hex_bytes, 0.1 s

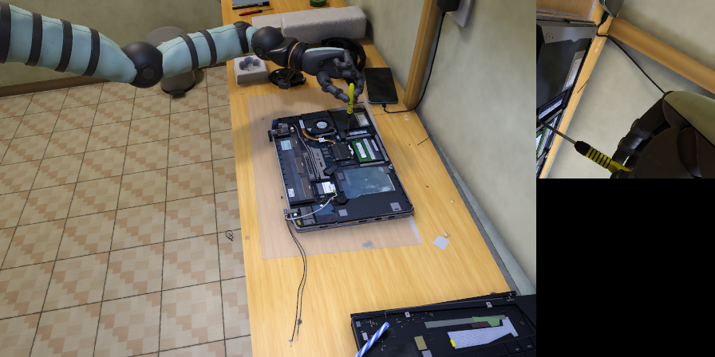R 135 488 688, 31 18 -93, 95 2 32, 4, tips 14 36 124, 21 55 125, 5 55 125, -12 43 56, -28 40 51. Base. Camera 610, -6 73 69, 100 8 0

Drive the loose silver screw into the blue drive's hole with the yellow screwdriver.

7E4802803800800800FFF800800800800800800800800800800800800800800800800800800
